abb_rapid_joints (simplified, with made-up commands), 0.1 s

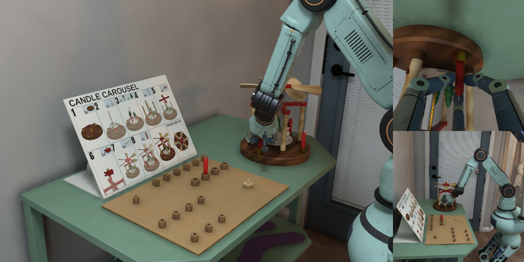R joints 10 30 122 -111 32 90, 475 -220 903, 37 -58 -72, 93 20 31, 22, tips 0 -14 146, 11 12 145, -22 13 146. Torso joints 277. Base. Camera -200 1002 1436, 58 -74 -35, -79 -62 2
MoveAbsJ [10.2,30.1,122.2,-111.0,31.9,90.2], v10, fine, tool0;
g_MoveTo 21.7;
Set_thumb [0.0,-14.4,146.3];
Set_index [11.3,12.5,145.3];
Set_middle [-21.9,12.5,146.1];
Set_torso [277.4];
Set_base [0.0,0.0,0.0];

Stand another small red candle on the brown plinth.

g_MoveTo 34.7;
Set_thumb [0.0,-25.4,146.3];
Set_index [19.3,13.5,146.3];
Set_middle [-23.9,13.5,146.1];
